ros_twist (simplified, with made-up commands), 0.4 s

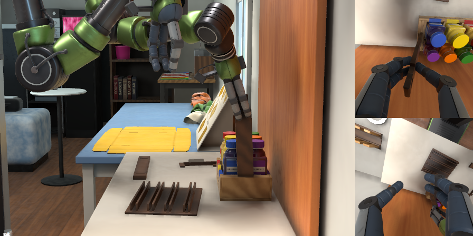R 427 -313 357, 0 1 -100, -43 90 0, 41, tips 0 -30 145, 12 28 147, -12 29 146. L 602 -121 228, 31 -2 -95, 6 100 -1, 1, tips 0 9 144, 12 -10 146, -12 -9 146. Base. Camera 475 -1487 425, -2 99 -15, 100 2 0

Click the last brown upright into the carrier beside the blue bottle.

right_twist: {linear: {x: 0.000, y: 0.000, z: 0.000}, angular: {x: 0.00, y: 0.00, z: 0.00}}
right_gripper: {position: 0.041}
right_thumb: {thumb_x: 0.000, thumb_y: 0.000, thumb_z: 0.000}
right_index: {index_x: 0.000, index_y: 0.000, index_z: 0.000}
right_middle: {middle_x: 0.000, middle_y: 0.000, middle_z: 0.000}
left_twist: {linear: {x: 0.002, y: 0.008, z: -0.001}, angular: {x: -0.03, y: 0.01, z: 0.00}}
left_gripper: {position: 0.000}
left_thumb: {thumb_x: 0.000, thumb_y: 0.003, thumb_z: 0.003}
left_index: {index_x: 0.000, index_y: 0.003, index_z: -0.002}
left_middle: {middle_x: 0.000, middle_y: 0.000, middle_z: 0.000}
cmd_vel: {linear: {x: 0.000, y: 0.000}, angular: {z: 0.000}}
